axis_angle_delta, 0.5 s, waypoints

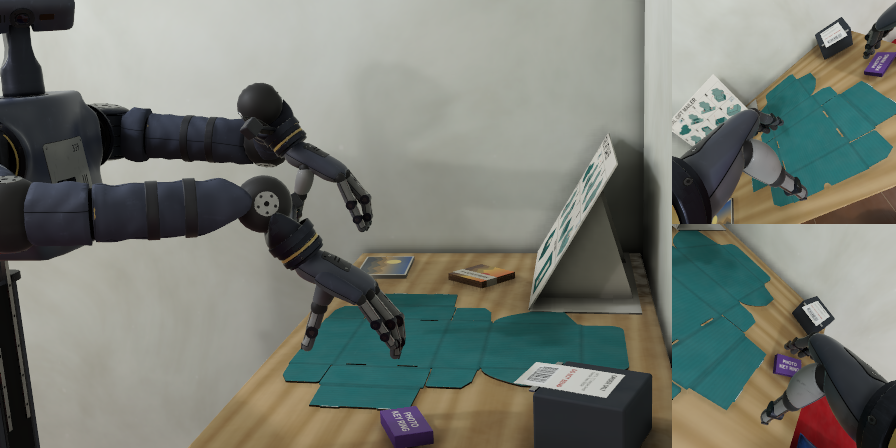R 687 -296 106, -4 5 -100, 99 13 -3, 96, tips 15 -12 123, 21 106 124, 4 106 125, -13 107 122, -28 104 102. L 589 -22 207, 0 0 -100, -100 0 0, 96, tips 15 12 123, 21 -106 124, 4 -106 125, -13 -107 122, -28 -104 102. Base. Camera 975 -1390 510, -26 94 -21, 97 25 -6

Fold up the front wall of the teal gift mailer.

right position: 3.4 7.0 3.9; rotation: -0.65 0.12 0.75 18.0
left position: 0.0 0.0 0.0
base: 0.0 0.0 0.0
